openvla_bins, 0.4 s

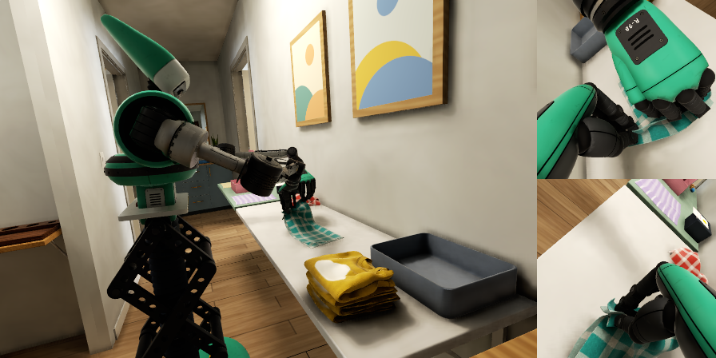R 78 135 1139, 10 98 15, -32 -11 94, 0, tips 15 36 124, 21 51 126, 9 51 126, -13 47 122, -28 49 109. L 159 87 1180, 10 98 15, -36 -11 93, 0, tips 16 -42 125, 22 -53 126, 4 -48 125, -12 -47 122, -27 -49 110. Base. Camera 408, -9 -98 -16

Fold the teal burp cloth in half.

126 114 126 128 128 128 0 128 128 128 128 128 128 128 128 128 128 128 128 128 128 128 128 110 123 130 131 129 0 128 128 128 128 128 128 128 128 128 128 128 128 128 128 128 128 128 128
